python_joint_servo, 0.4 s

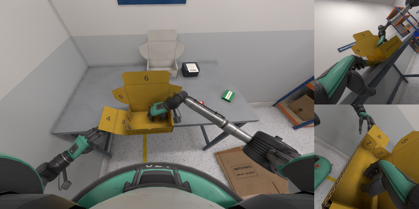R joints 32 29 -54 96 66 -63 -46, 388 2 867, 3 1 -100, 3 100 2, 26, tips 14 28 123, 21 68 125, 4 70 125, -12 70 122, -27 72 109. L joints -39 18 24 98 130 -64 -115, 273 291 866, 57 -50 -65, -48 43 -76, 75, tips 15 -1 124, 21 -91 125, 4 -90 125, -13 -92 122, -28 -93 108. Torso joints 368. Base. Head 0 52. Camera 83 0 1418, 60 0 -80, 0 -100 0
right.servo_j([0.553, 0.505, -0.942, 1.678, 1.145, -1.096, -0.796])
right.gripper.move(0.026)
right.move_thumb(0.014, 0.028, 0.123)
right.move_index(0.021, 0.068, 0.125)
right.move_middle(0.004, 0.070, 0.125)
right.move_ring(-0.012, 0.070, 0.122)
right.move_little(-0.027, 0.072, 0.109)
left.servo_j([-0.689, 0.319, 0.414, 1.707, 2.266, -1.116, -2.004])
left.gripper.move(0.075)
left.move_thumb(0.015, -0.001, 0.124)
left.move_index(0.021, -0.091, 0.125)
left.move_middle(0.004, -0.090, 0.125)
left.move_ring(-0.013, -0.092, 0.122)
left.move_little(-0.028, -0.093, 0.108)
torso.move(0.368)
base.move(0.000, 0.000, 0.000)
head.move(-0.001, 0.899)

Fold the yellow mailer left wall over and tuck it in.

right.servo_j([0.546, 0.503, -0.952, 1.657, 1.135, -1.089, -0.806])
right.gripper.move(0.035)
right.move_thumb(0.016, 0.021, 0.125)
right.move_index(0.021, 0.072, 0.126)
left.servo_j([-0.635, 0.408, 0.391, 1.716, 2.257, -1.154, -1.919])
left.gripper.move(0.076)
left.move_thumb(0.015, -0.002, 0.124)
left.move_index(0.021, -0.092, 0.125)
left.move_middle(0.004, -0.093, 0.125)
left.move_ring(-0.013, -0.093, 0.122)
head.move(-0.002, 0.899)
